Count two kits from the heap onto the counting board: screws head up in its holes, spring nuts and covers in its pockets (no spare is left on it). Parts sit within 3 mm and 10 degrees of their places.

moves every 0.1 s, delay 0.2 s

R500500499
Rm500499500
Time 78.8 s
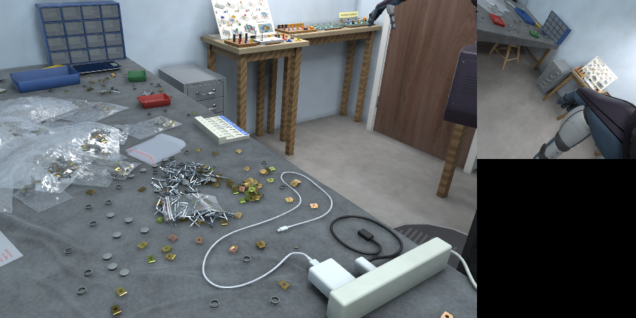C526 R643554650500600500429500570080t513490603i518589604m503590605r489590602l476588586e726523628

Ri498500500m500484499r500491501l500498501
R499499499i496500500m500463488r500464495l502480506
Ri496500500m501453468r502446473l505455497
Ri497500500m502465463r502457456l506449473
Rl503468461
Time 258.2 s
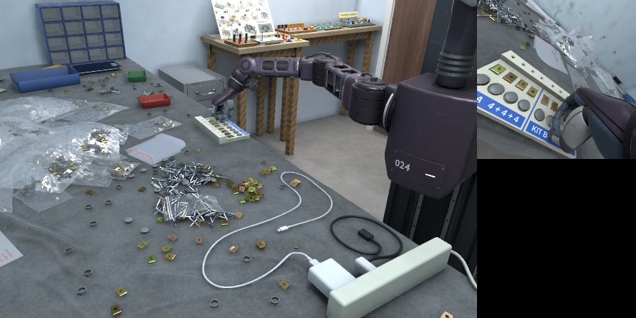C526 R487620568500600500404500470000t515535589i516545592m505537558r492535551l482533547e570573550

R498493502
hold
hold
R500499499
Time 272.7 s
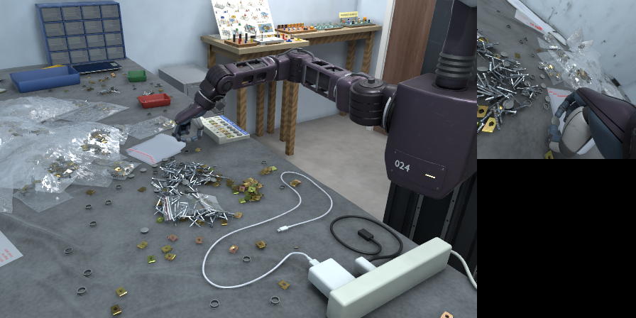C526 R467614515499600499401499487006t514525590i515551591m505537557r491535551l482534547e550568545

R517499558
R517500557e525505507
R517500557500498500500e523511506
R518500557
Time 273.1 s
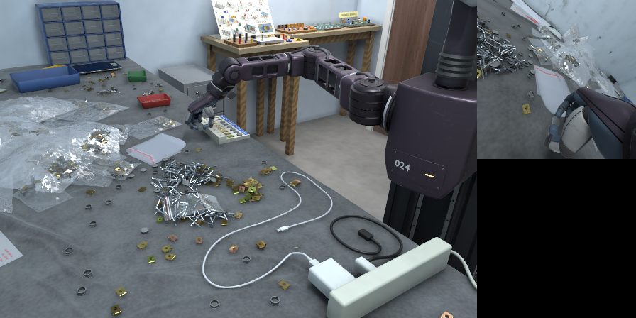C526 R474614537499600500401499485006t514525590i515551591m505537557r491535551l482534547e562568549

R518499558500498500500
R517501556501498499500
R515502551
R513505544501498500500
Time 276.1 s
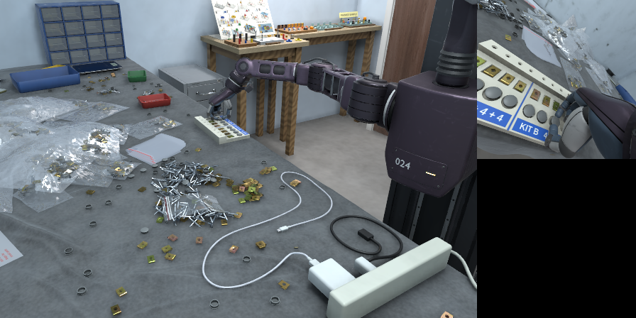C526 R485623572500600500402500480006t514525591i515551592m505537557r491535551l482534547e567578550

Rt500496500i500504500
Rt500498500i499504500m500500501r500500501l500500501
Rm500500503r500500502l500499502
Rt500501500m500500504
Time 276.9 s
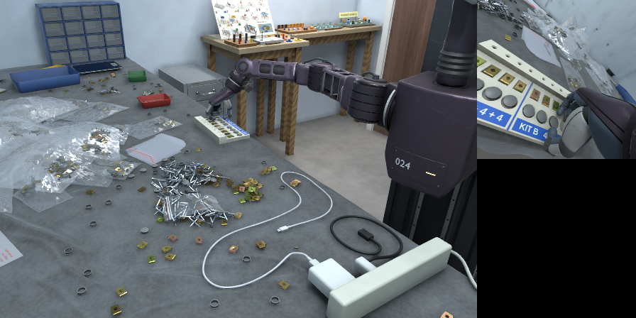C526 R485622572500600500402500480013t514521591i514557592m505537561r491535553l482533549e567578550

R498484492500502499500
R495478483500504499500r500499501
R490478468500505500500
R486485454500505500500
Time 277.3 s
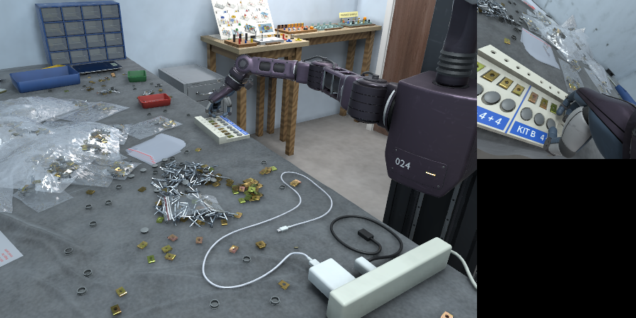C526 R484618571500600500402500481013t514521591i514557592m505537562r491535555l482533550e567575550

R482492444500506500500
R481497440500506500500
R482499438500506501500
R483500437499506501500e480490495
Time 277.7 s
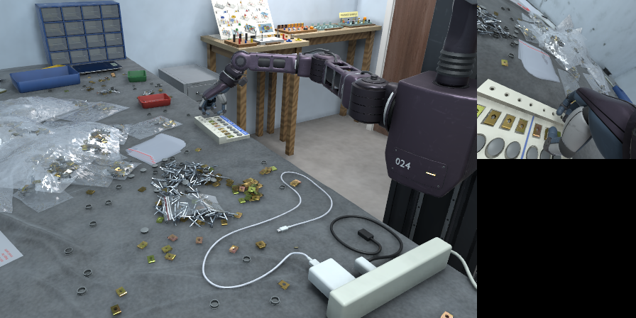C526 R478613554501600500401501488013t514521591i514557592m505537562r491534555l482533550e566569550

R483500437499506500500e477495494
R484499439499507500500e472498492
R484499439500507500500e468500490
R485500439500506500500
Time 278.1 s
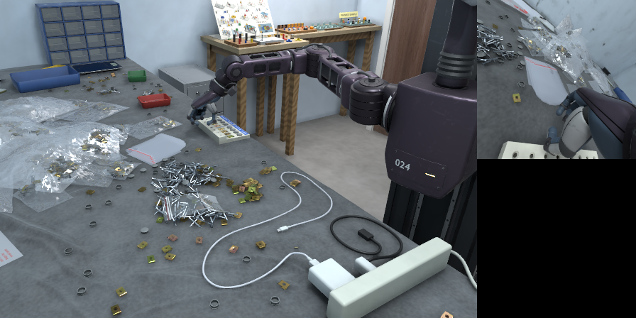C526 R471613531500600500400500496013t514521591i514557592m505537562r491534555l482533550e558565548

R486499438500506500500
R486500437500506500500
R487500436500506500500
R487500437499506500500
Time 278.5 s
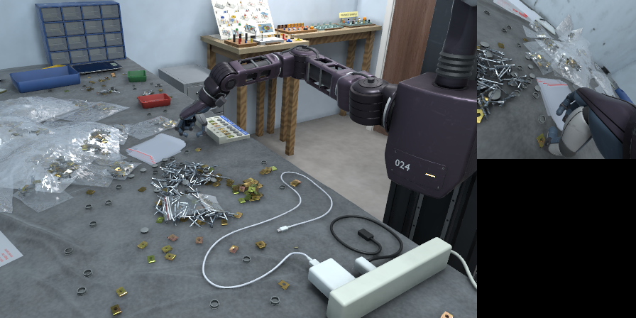C526 R465613508501600500400500504013t514521591i514557592m505537562r491534555l482533550e544567543

R489499438500506500500
R489499438500506501500
R491500446500505501500
R494501461500504500500
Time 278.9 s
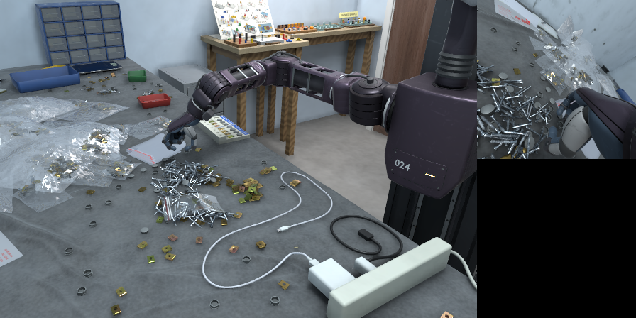C526 R459613481500600500401500513013t514521591i514557592m505537562r491534555l482533550e527571531

R497500473500503500500
R498499478500502500500
R498499480500502500500
R497498480500502500500
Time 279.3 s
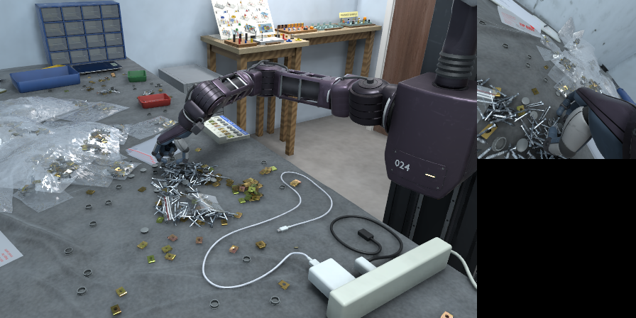C526 R457613469500600500402501517013t514521591i514557592m505537562r491534555l482533550e518573522

R497499473500503500500
R495500458500504500500e480478464
R494500444500505500500e476471449
R493499437500506501500e477467438
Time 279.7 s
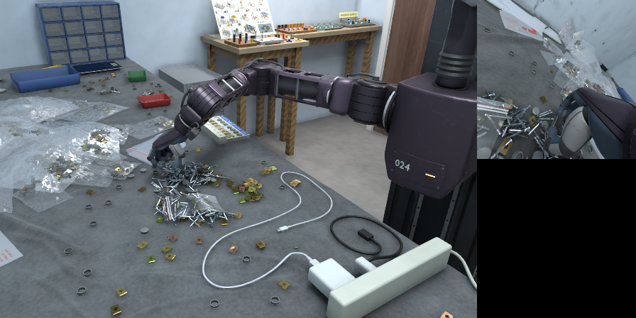C526 R455613459501600499402501521013t514521591i514557592m505537562r491534555l482533550e512567513

R494499438500506501500e482470434
R495499442500506500500e488477436
R496500448500506500500e492487440
R497502456500506500500e496494450
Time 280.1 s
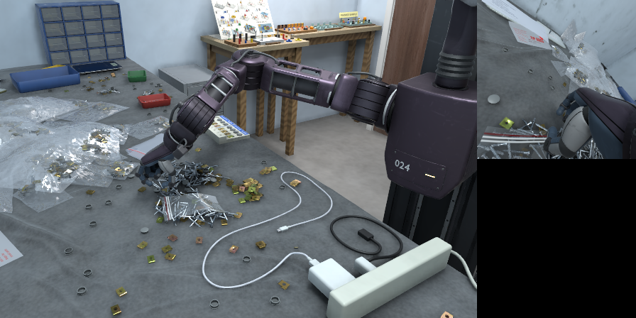C526 R452613436500600500404500529013t514521591i514557592m505537562r491534555l482533550e505556490

R498504468500506501500e499497461
R499506479499506501500e500499471
R501506487e500500481
R502504494500502500500
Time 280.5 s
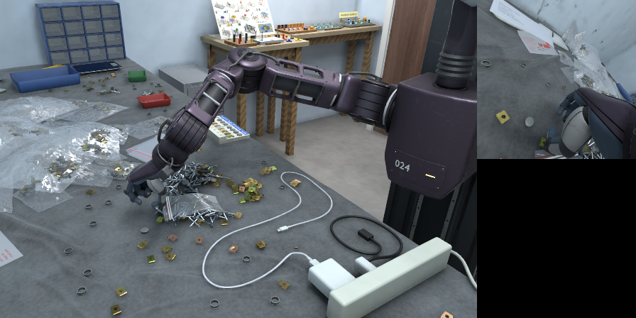C526 R451614423500600500407500536013t514521591i514557592m505537562r491534555l482533550e503554473

R501501499500501500500
hold
R501499500
hold
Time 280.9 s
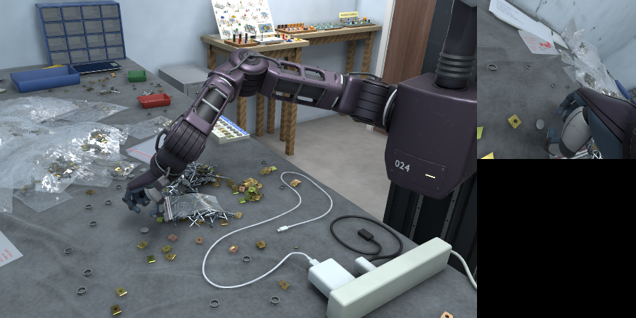C526 R451616420500600500408500539013t514521591i514557592m505537562r491534555l482533550e503554470

hold
hold
R502498501
hold
hold
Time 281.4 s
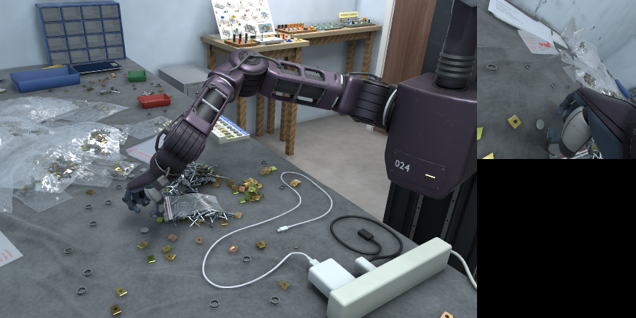C526 R451616420500600499408501539013t514521591i514557592m505537562r491534555l482533550e503554471

hold
R500505499t500499500i500502500
R500511497
R499517496501500501500i500501500
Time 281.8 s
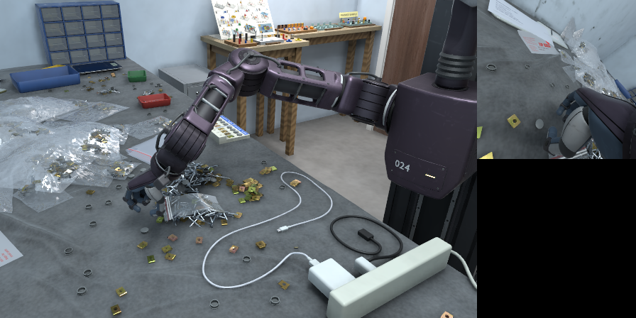C526 R451617421500600499408501539014t514521591i514558592m505537562r491534555l482533550e503554471

R499518495
R499516496
R500512497
R500509497
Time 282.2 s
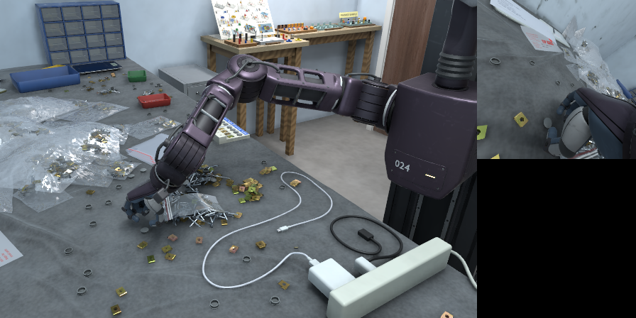C526 R450623419500600500408500539014t514521591i514559592m505537562r491534555l482533550e503558468

R501507498500500500500
R501504499
hold
hold
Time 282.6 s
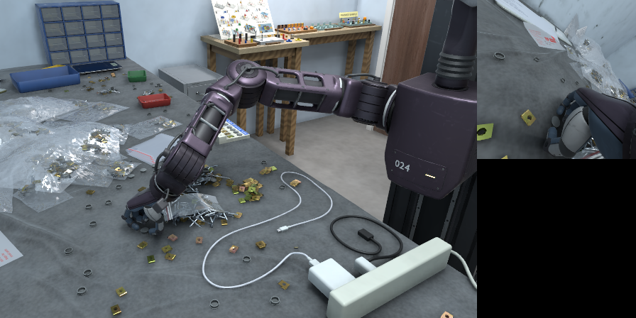C526 R450626418500600500408500539014t514521591i514559591m505537562r491534555l482533550e502560466

Rt500505500i500495500
Rt501505500
hold
Ri501495501
hold
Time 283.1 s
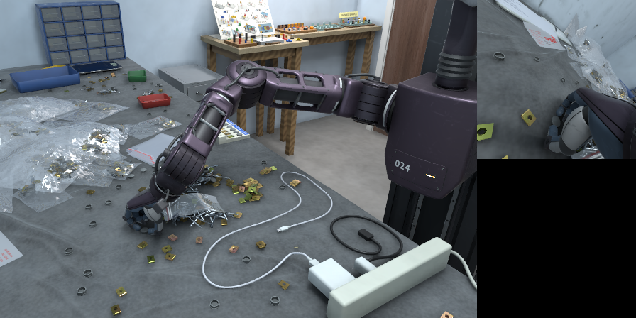C526 R450626418500600500408500539008t515525591i515554591m505537562r491534555l482533550e502560466

Rt500499500i501495500
Rt500500499i500499499
Rt500503498i500498498m500500498r500500498l501501498
Rm500500497
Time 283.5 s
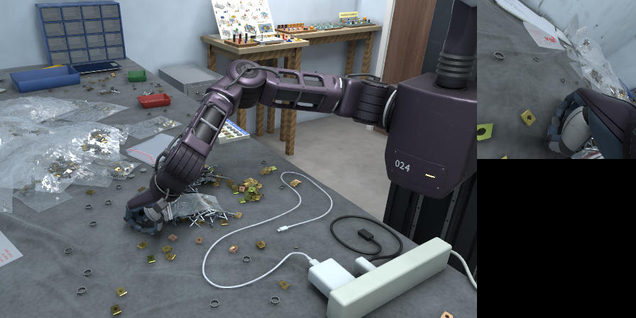C526 R450626418500600500408500539007t514524591i515551591m505537562r491534555l482533550e502560467

Rt500505498i500496499r500500498
Rm500500497r500500498l500500498
Rt501504499r500500498
Rm500500497r500500498l500500498
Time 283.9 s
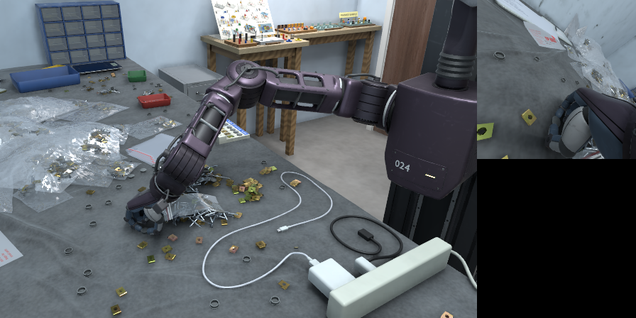C526 R450626418500600500408500539005t514526590i515551591m506537559r491534553l482533548e502560466

R501499500t501503499r500500498l500500498
R501495500i500497499m500500498r500501498
R501489501t500502499i500498499l500501499
R501481504
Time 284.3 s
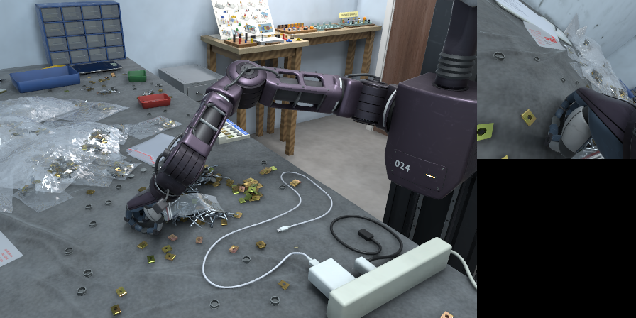C526 R450625418500600500408500539005t515525590i515551591m506537556r492534550l482533545e502559467

R502476509500499500500m500500501
R504474523500497500500r500500501l501500501
R506475538500495500500t500501500
R508483552500494500500m500500501
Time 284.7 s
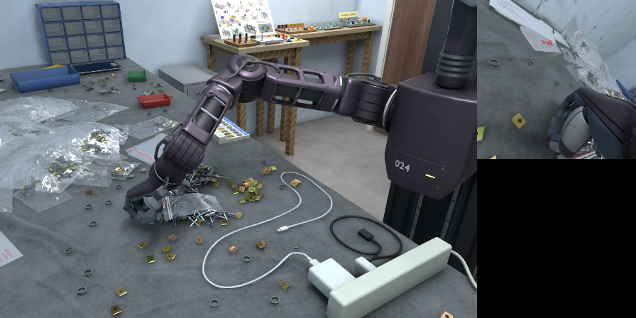C526 R450618422500600500407500537006t515525590i515551591m506537556r492535550l482534545e503556472

R509493558500494499500e509499563
R509499560500494499500t500502499i500498500m500500501e513505564
R510500560500495500500r500500501
R510499559500495500500
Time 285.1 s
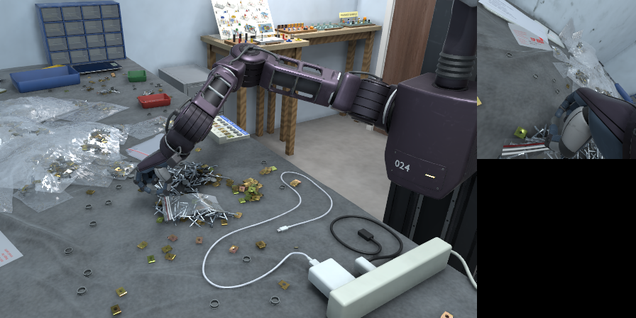C526 R453614443500600500405500530006t515525591i515551591m506537557r492535551l482534546e506555496

R510500560500495500500t501502499
R510500560500494499500
R511500559501494500500
R511500560501494500500
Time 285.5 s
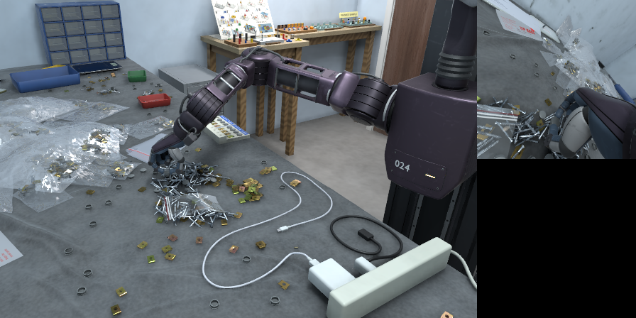C526 R457614465500600499403500523006t515525590i515551592m506537557r492535551l482534546e516564519

R511500560500495500500e539536541
R511500560500495499500e540524535
R511500560501495500500e542512532
R511500560501494500500e543506529
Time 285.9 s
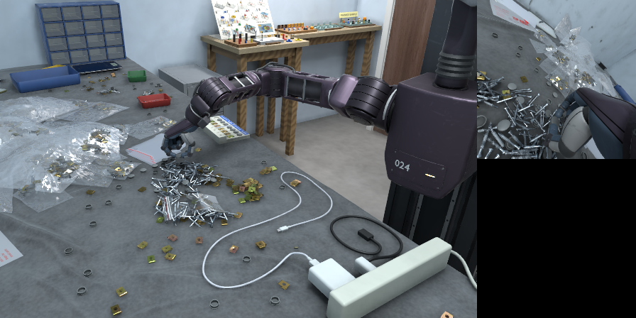C526 R462614488500600499401500516006t515525590i515551592m506537557r492535551l482534546e531578535

R511499560500494500500e542500525
R512498560500494500500e540497521
R512499559501495500500
R512499558501495500500
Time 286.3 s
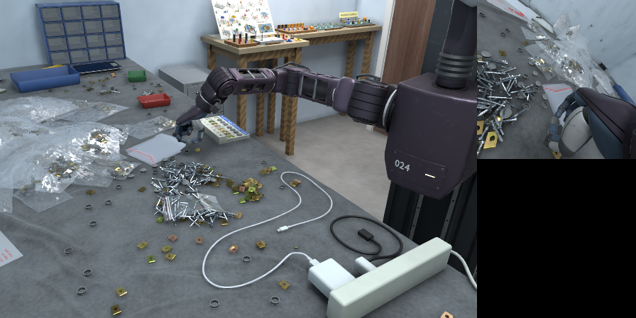C526 R467614514500600499400500507006t515525590i515551592m506537557r492535551l482534546e548579544

R512500558500495500500
R513500559500494500500
R513500558500494500500e521507505
R513500559501494500500e516508503
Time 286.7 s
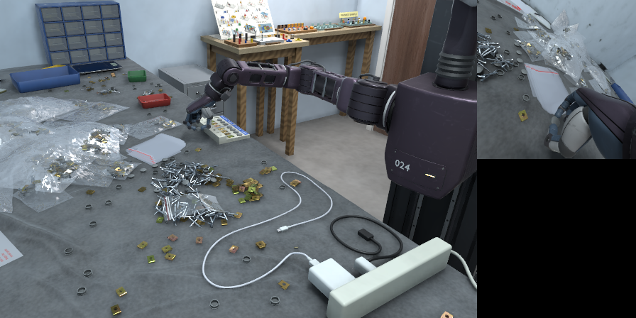C526 R472614537500600500400500500006t515525590i515551592m506537557r492535551l482534546e559580548

R513500558501494500500
R514500558501494500500
R514500556500495500500
R513502551500495500500
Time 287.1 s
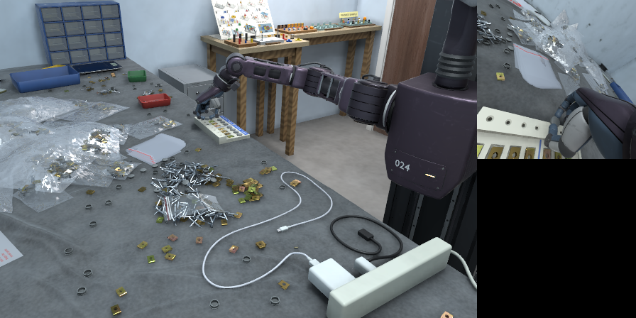C526 R477614557500600500400500493006t515525590i515551592m506537557r492535551l482534546e564582549

R511505544501494500500
R508508532501494500500e489496498
R505511521501494500500e491497497
R503512511501494500500
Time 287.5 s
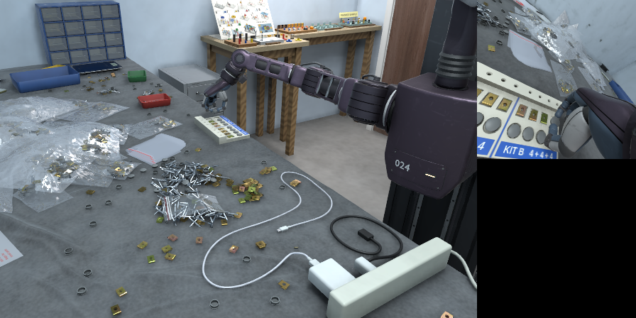C526 R481616574500600499401500486006t515525590i515551592m506537557r492535551l482534546e562581549

R501511505501495500500
hold
R500502499500499500500
hold
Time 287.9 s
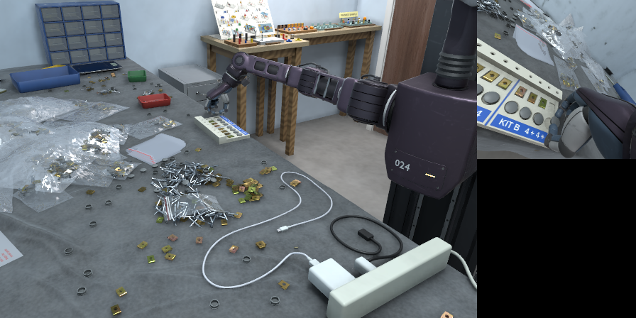C526 R482620578500600500402500480006t515525590i515551592m506537557r492535551l482534546e559582548

hold
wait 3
R499500498
hold
hold
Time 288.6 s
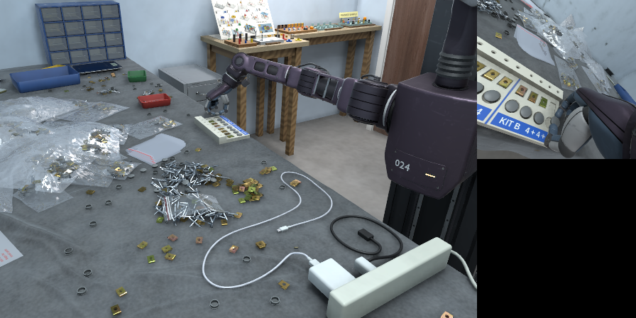C526 R482620577500600500402500479006t515525590i515551592m506537557r492535551l482534546e559582548

Rt499501500i500498498m500500501l500499501
hold
hold
R501502498
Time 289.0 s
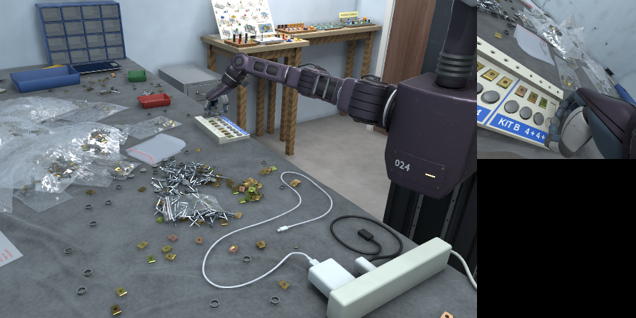C526 R482620577500600500402500479006t514525591i515551591m506537558r492535552l482533547e559582548

R501505498
R501507498501500500500
R500505498
R500503498
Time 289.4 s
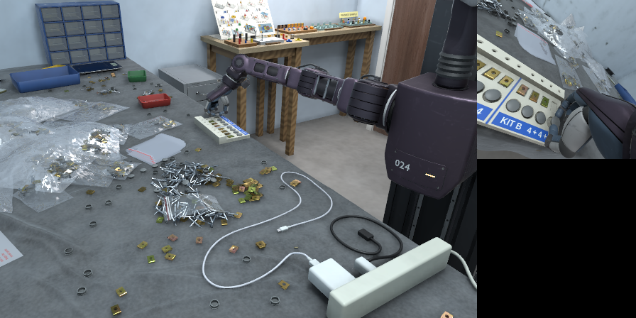C526 R482622577500600500402500479006t514525591i515551591m506537558r492535552l482533547e560583548

hold
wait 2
Rt500501500i500499500
R500499498t501500500i500499500
Rt500498500i500502500
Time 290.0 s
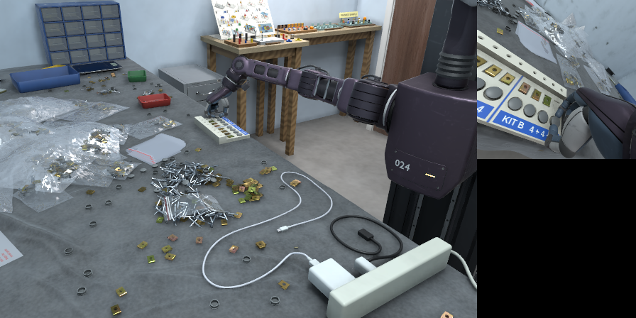C526 R482623577500600500402500479006t514525591i515551591m506537558r492535552l482533547e560583548

Rt500495500i500504500
R500499499t499496500
Rt499498500i499504500m500500501r500500501l500500501
Rt500501500m500500503r500500502
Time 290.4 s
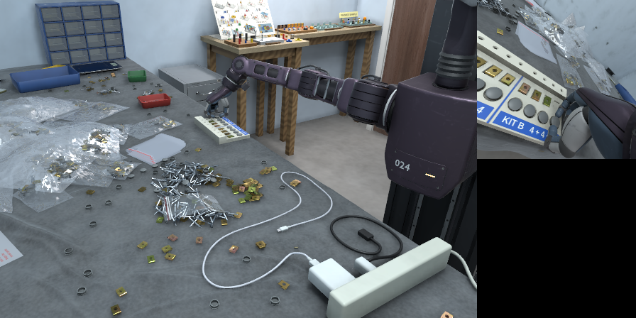C526 R482622577500600500402500479012t514521591i515554591m506537558r492535552l482533547e560583548

Rr500499503l500500501
Ri500501500m500500503l500500501
R500498499l500500501
R500495498r500500501l500500501
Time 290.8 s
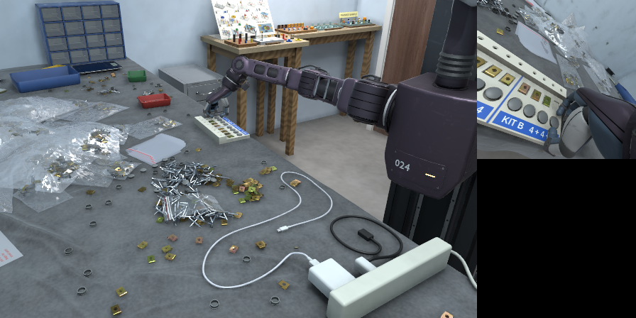C526 R482622577500600500402500479012t514522591i514557591m506537562r492534555l482533548e560583548

R500490497500501500500
R498483491500503500500l501500501
R495477482500506500500
R490479467500508500500
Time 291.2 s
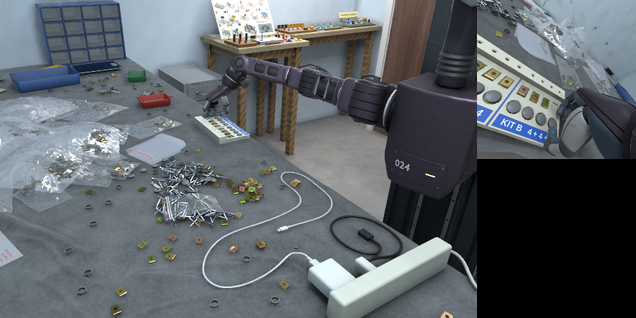C526 R482619576500600500402500481012t514522591i514557591m506537562r492534555l482533549e560582548

R485486453500510500500
R481493443500510500500
R480497439500510500500
R480499438500509500500
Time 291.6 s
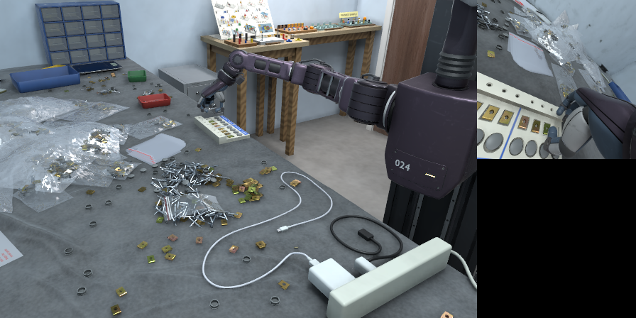C526 R475613558500600501400500494012t514522591i514557591m506537562r492534555l482533550e564578549

R480499438500509500500
R480500438499510500500e475494493
R480500439499510500500e472496491
R480500439499510501500e465498487
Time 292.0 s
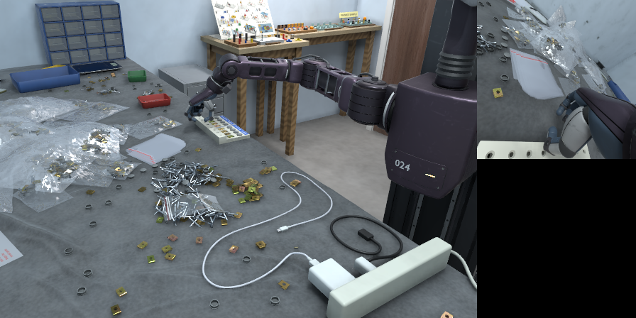C526 R467613535500600501400500506012t514522591i514557591m506537562r492534555l482533550e558575548

R480499438500509500500
R480499438500510500500
R480499439500510500500
R480500439500510501500
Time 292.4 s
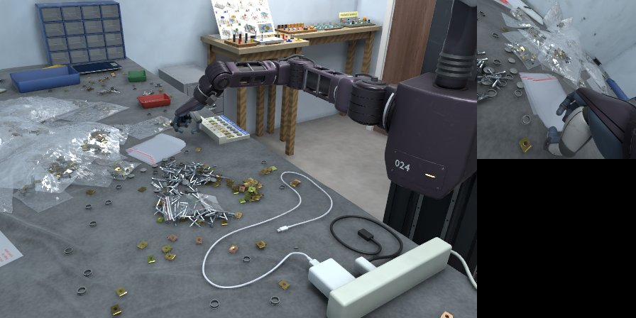C526 R460613515501600501401501517012t514522591i514557591m506537562r492534555l482533550e544573543

R480500439500509500500
R482499445500508500500
R486499457500507500500
R490499467500506501500
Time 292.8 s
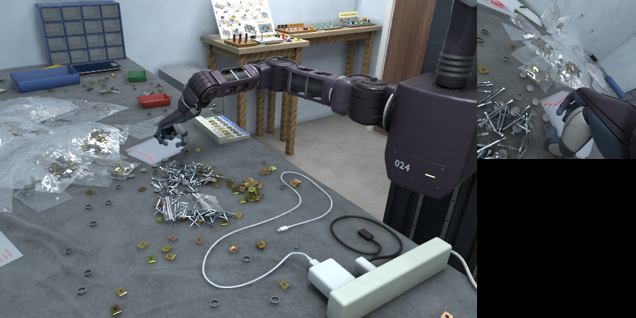C526 R452613493501600500404500529012t514522591i514557591m506537562r492534555l482533550e526572531

R492500470499504500500
R491500467499505500500
R487500458500507500500
R485499453501508501500e473475455
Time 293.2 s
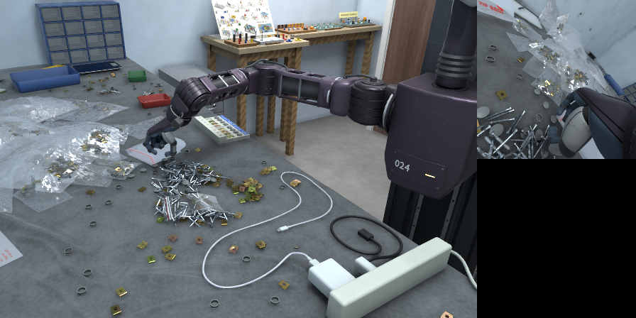C526 R447614479501600499407501537012t514522591i514557591m506537562r492534555l482533550e518572522

R486499457501509501500e478476457
R490503468500509501500e484484464
R494506479500510500500e488491470
R497506487500508500500e492496479
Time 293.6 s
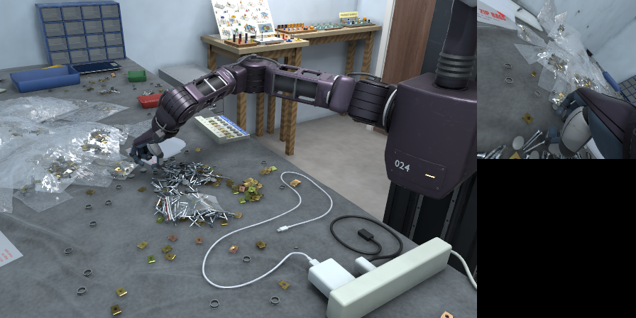C526 R442614465500600500411500546012t514522591i514557591m506537562r492534555l482533550e509564506

R499504493500505500500e497498490
hold
hold
hold
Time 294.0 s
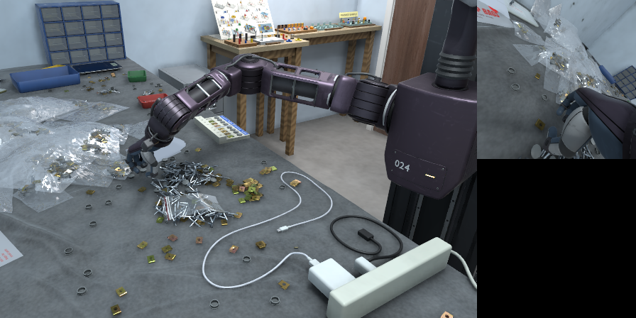C526 R441616462500600500415500553012t514522591i514557591m506537562r492534555l482533550e506562500

hold
hold
R502499501
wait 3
R500507498
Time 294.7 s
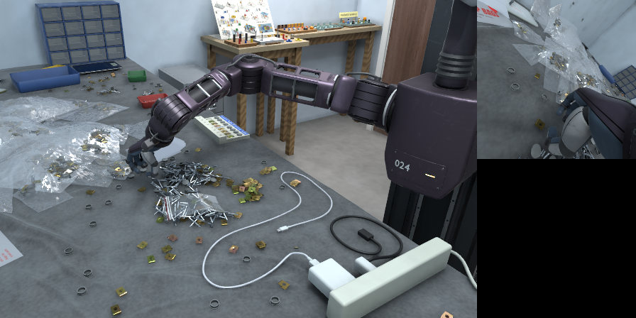C526 R441616462500600500415500553012t514522591i514557591m506537562r492534555l482533550e507562501

R498516496
R497521495
R498520495
R499516496
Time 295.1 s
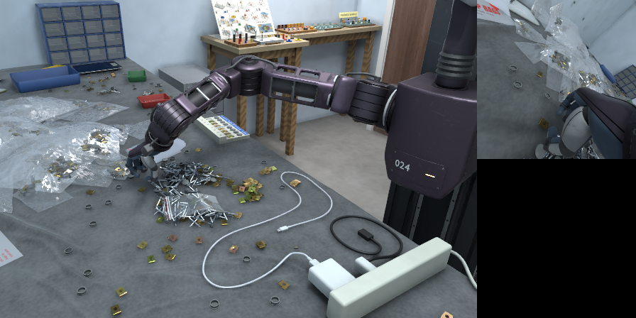C526 R441621461500600500415500553012t514522591i514557591m506537562r492534555l482533550e506564499

R500512497
hold
hold
R501500500
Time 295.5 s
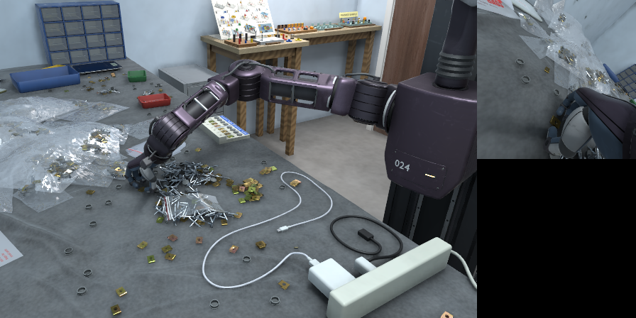C526 R440626460500600500415500553012t514522591i514557591m506537562r492534555l482533550e505566497

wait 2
Rt500505500i500496501
hold
Ri500496501
Ri501495500
Ri501495500
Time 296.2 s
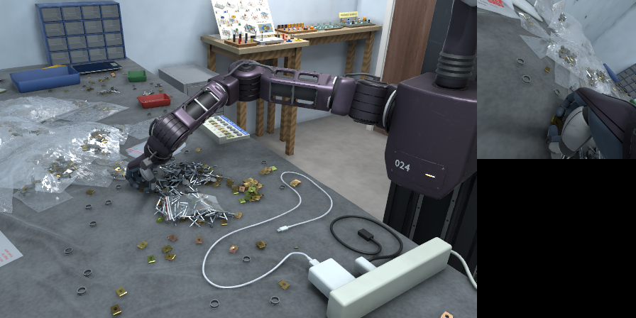C526 R440626460500600500415500553006t514526591i515553592m506537562r492534555l482533550e505566497

Rt500497500i500495500
Ri500495501
Rt501501499i500499500
Rt501504498i501498498m500500498r500500498l500500498
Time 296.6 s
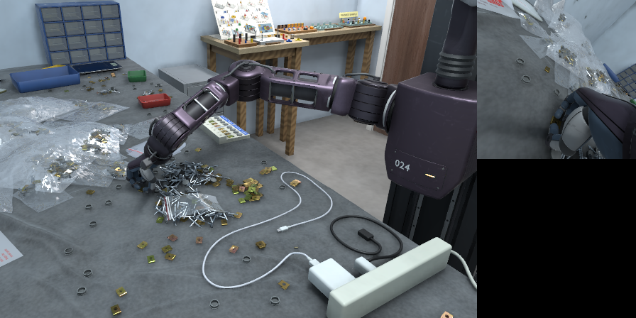C526 R440626460500600500415500553004t514525591i515548591m506537562r492534555l482533550e505566497

Rm500500497
Rt500505499i500497499r500500497
Ri500496499m500500497l500500498
Rr500500498
